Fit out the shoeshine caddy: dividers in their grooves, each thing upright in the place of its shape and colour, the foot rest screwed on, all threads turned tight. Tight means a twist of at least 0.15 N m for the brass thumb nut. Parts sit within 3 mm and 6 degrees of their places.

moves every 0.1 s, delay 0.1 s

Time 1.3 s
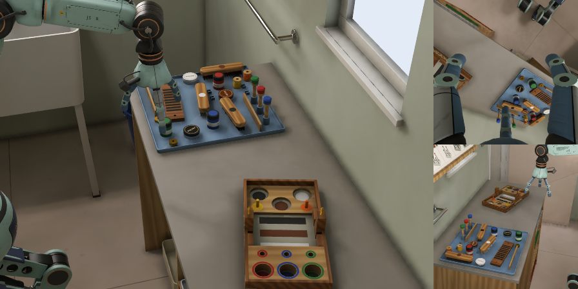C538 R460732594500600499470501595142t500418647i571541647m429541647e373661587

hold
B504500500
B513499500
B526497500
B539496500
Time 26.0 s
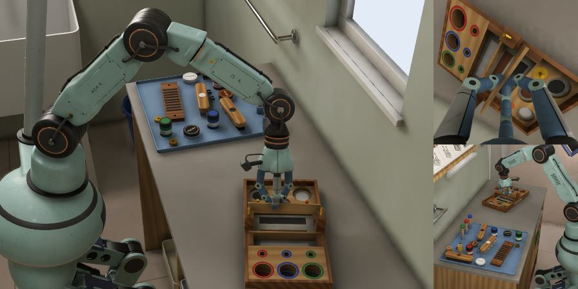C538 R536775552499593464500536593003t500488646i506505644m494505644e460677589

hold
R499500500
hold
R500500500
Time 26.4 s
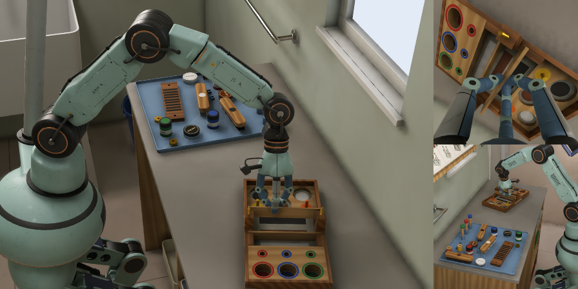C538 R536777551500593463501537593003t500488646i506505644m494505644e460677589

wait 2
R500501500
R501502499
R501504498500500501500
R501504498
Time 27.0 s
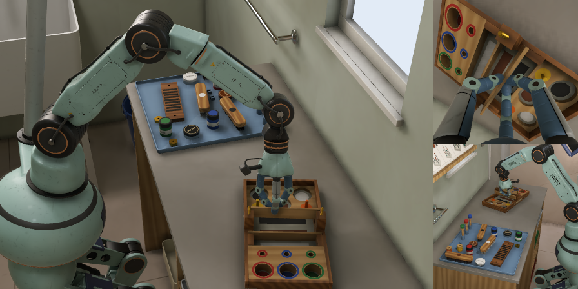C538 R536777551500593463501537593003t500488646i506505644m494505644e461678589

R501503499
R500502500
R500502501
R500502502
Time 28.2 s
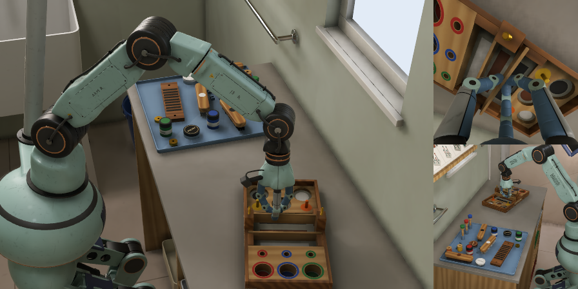C538 R536781550500598482501518598003t500488646i506505644m494505644e462679583

R500505498506500500500
R500505499503500500500
R500505500
R500505500
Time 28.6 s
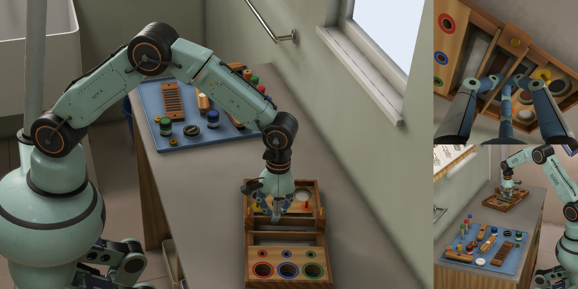C538 R536783549499600492501508600003t500488646i506505644m494505644e463681580

R500505500
R500503500
hold
hold
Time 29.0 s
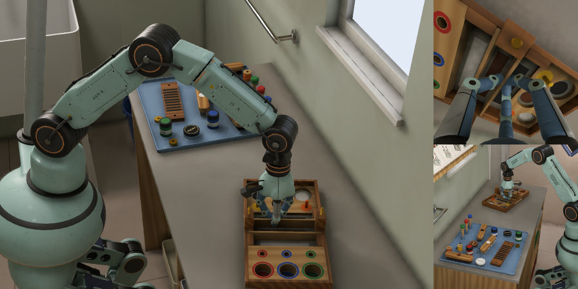C538 R536785549499600492501508600003t500488646i506505644m494505644e464682580

Rt500506497i495497497m505496497
R500500500t500501500i499499500m501499500
R500499500t500498500i501501500m498501500
R500498500t500496500i503502500m497502500
R500491500t500492499i508504500m492504500
R500482502500501500500t500482500i518509502m482509502
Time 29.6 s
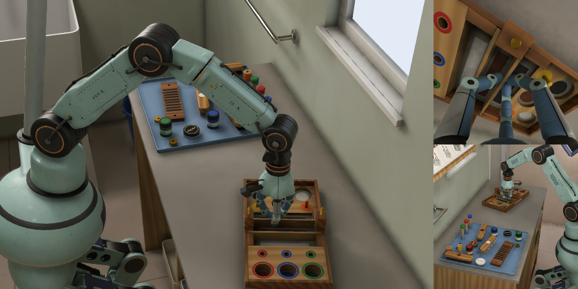C538 R536784549499600492501508600009t500484646i508506644m492506644e464681580

R497474513500504500500t500485500i517509502m483509502
R495470526501507499500t500491501i513506502m487507502
R493475539501510499500
R491486548501512499500
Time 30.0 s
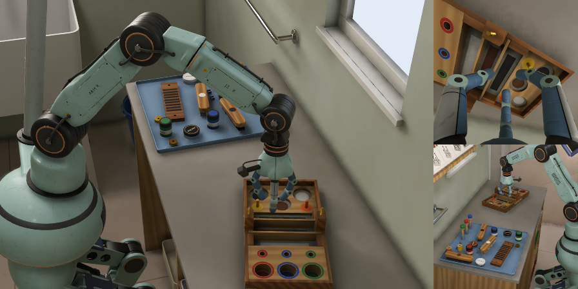C538 R535773557500600492509508599045t500468646i525515646m475515646e459676584

R490493552501513500500i502501500m498500500
R490497552502514500500m499500500
R490499553502515499500
R490499552501515499500
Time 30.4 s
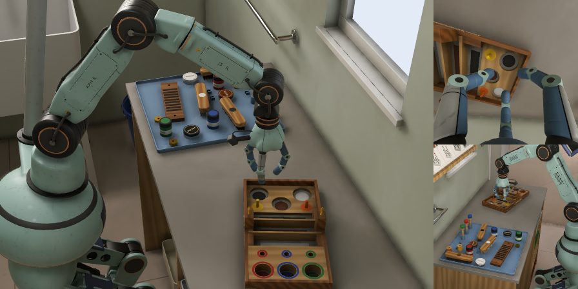C538 R531770580500600493529506596048t500468647i528516646m473516647e452671592

R490499552501516500500
R490499553502516500500
R490499553502517499500
R490499552502517499500
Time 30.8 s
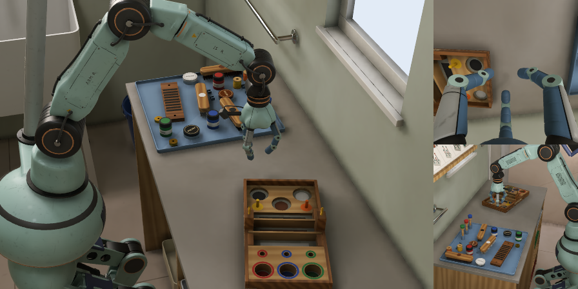C538 R526769604500600494551505586048t500468647i528516646m473516647e448668600

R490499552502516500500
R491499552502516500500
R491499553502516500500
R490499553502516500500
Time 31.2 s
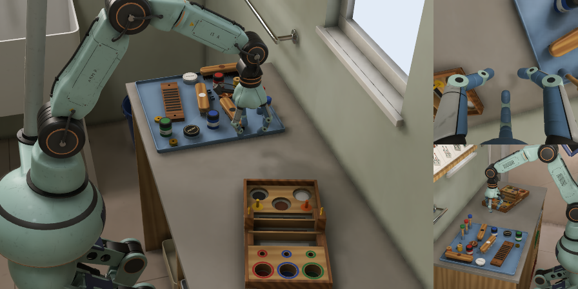C538 R522769627500600496571503570048t500468647i528516646m473516647e446668606

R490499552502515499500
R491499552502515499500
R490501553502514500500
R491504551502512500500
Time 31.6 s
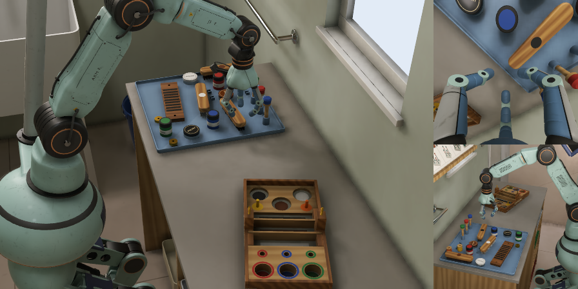C538 R517768650501600498585500552048t500468647i528516646m473516647e446669613

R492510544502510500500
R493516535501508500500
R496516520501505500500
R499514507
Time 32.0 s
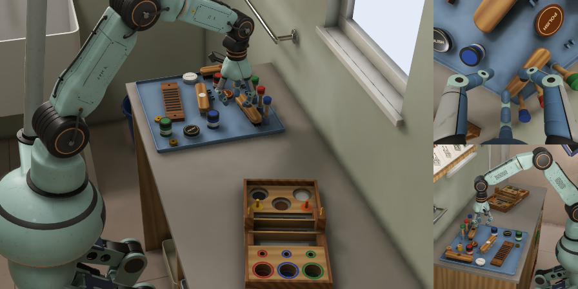C538 R514773668501600499592500540048t500468647i528516646m473516647e449674621

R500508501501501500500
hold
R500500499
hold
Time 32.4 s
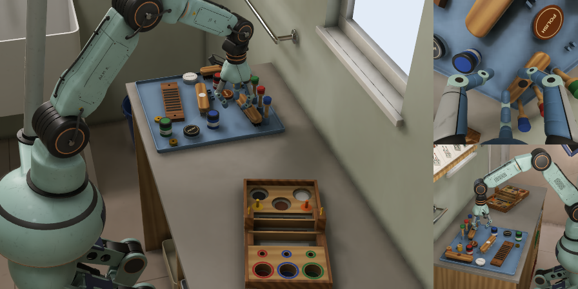C538 R514776669501600500592500538048t500468647i528516646m473516647e450675623

hold
hold
R496494504500501500500t500490500i508505500m492505500
R491488508500503500500
R480487517500506500500m493504500
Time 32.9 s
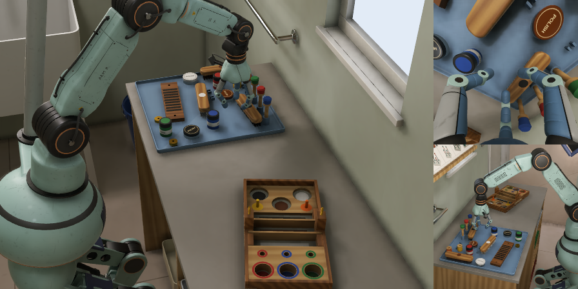C538 R513775669501600500593499538051t500466647i529517646m471517647e449675623

R469491526500510500500
R464495530500512500500
R464500530500511500500
R468505527500510501500
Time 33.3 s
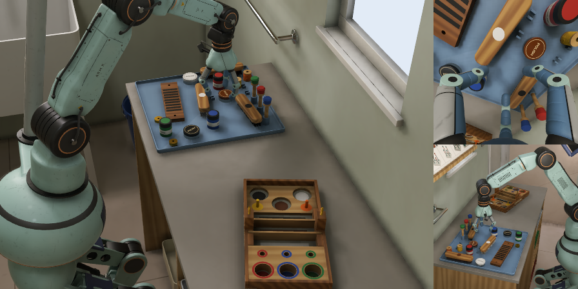C538 R501771679501600500597499525067t500458647i536521646m465521647e443671624

R475509520500508501500
R485511512
R494511505501502500500
R498507501
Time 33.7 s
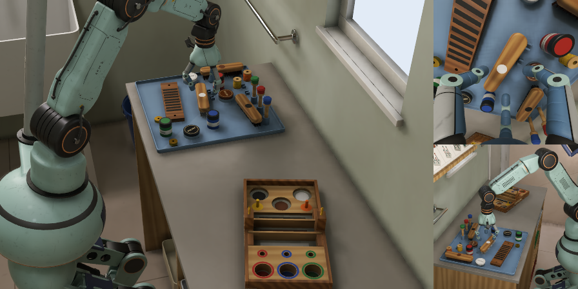C538 R490774688501600499599499514067t500458647i536521646m464521647e440672628

hold
R500500500
hold
hold
R500505501
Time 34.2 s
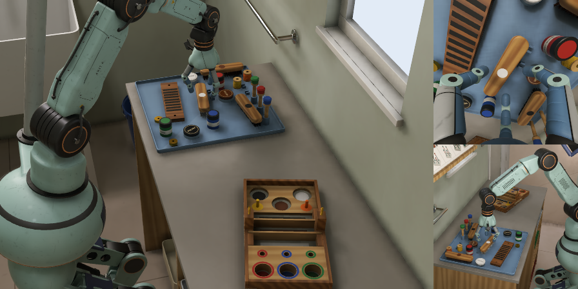C538 R489776689501600500599499513067t500458647i536521646m464521647e441672629

R500510502500499501500
R500513501
R500512500500500500500
R500509500
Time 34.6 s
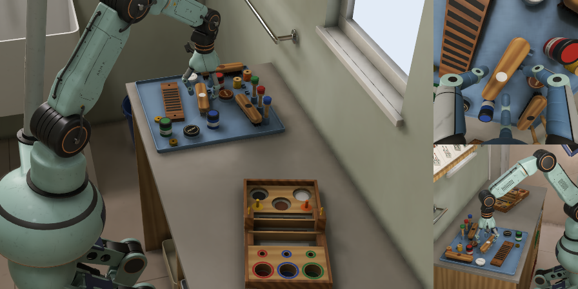C538 R489780689500600500599500513067t500458647i536521646m464521647e442673630

R500506500
hold
R500501500
hold
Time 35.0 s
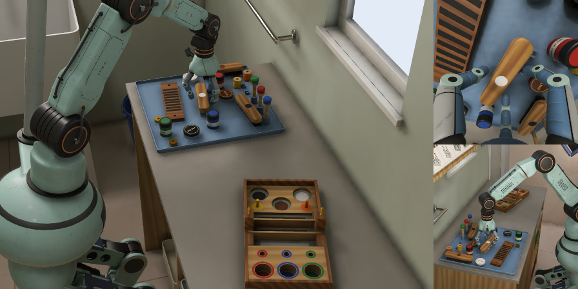C538 R489783689500600500599500513067t500458647i536521646m464521647e443674631

hold
Rt500507500i495497500m505497500
Rt500513500i490494500m510494500
Rt500513500i490494500m510494500
Rt500506500i490494500m510494500
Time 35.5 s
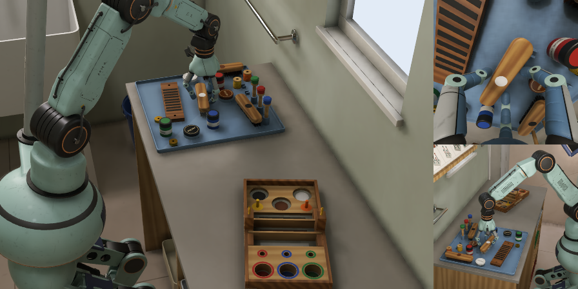C538 R489783689500600500599500513052t500467647i530517646m470517647e443674631

Rt500500499i496497500m500500499
Ri495496500
Rt500506499i498498499m503497499
Rt500510498i494496498m509494498
